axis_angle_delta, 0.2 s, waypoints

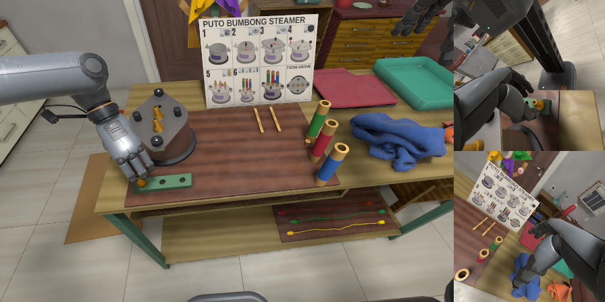R 495 -382 1162, 0 0 -100, 100 0 0, 96, tips 17 -13 122, 29 106 123, 6 107 125, -18 107 121. L 441 214 891, 1 0 -100, 77 64 1, 36, tips 17 -21 124, 26 -73 125, 6 -73 125, -15 -73 121. Camera 127 -5 1326, 64 -4 -77, -6 -100 0

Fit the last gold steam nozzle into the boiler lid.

left position: 0.0 -0.2 -1.2; gripper: 3.4; thumb: 0.0 -0.1 0.0; index: 0.0 0.0 0.0; middle: 0.0 0.1 0.0; ring: 0.0 0.1 0.0
